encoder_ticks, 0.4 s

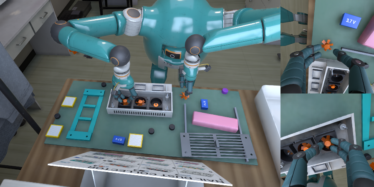R joints 112 84 -68 125 -79 91 -9, 437 -225 850, 1 -1 -100, -23 -97 1, 17, tips 0 -17 145, 12 17 146, -12 15 147. L joints 149 53 -99 125 -67 69 104, 365 35 860, 0 0 -100, 99 16 0, 30, tips 0 24 145, 12 -23 146, -12 -23 146. Torso joints 322. Base. Camera 966 -76 1519, -64 -10 -76, -11 99 -3
3327,3001,1278,3465,1149,3082,1946,17,0,-17,145,12,17,146,-12,15,147,3748,2650,919,3474,1282,2829,3237,30,0,24,145,12,-23,146,-12,-23,146,322,0,0,2048

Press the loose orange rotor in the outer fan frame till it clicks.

3330,3011,1284,3460,1163,3089,1934,20,0,-19,146,12,18,146,-12,18,147,3748,2650,919,3474,1282,2829,3237,30,0,24,146,12,-23,147,-12,-23,147,322,0,0,2048
